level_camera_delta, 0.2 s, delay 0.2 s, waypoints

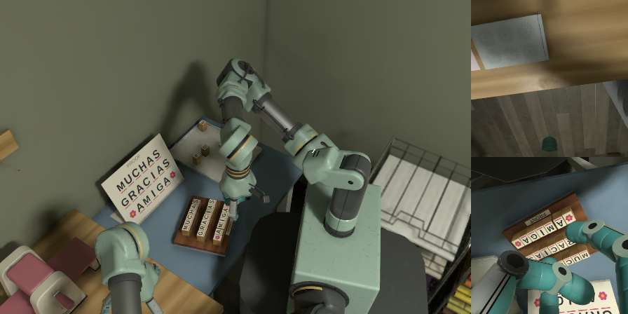R 4 952 701, 0 100 0, -96 0 -28, 35, tips 0 27 106, 21 12 147, -22 12 146. L -203 913 411, 0 100 0, 23 0 97, 142, tips 0 82 147, 71 -41 147, -71 -41 147. Base. Camera 1161, 0 73 68, 100 0 0

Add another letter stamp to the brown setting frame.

R500501500500500500512t500441540i511506500m490507500 L500500501500500500500 B500499500
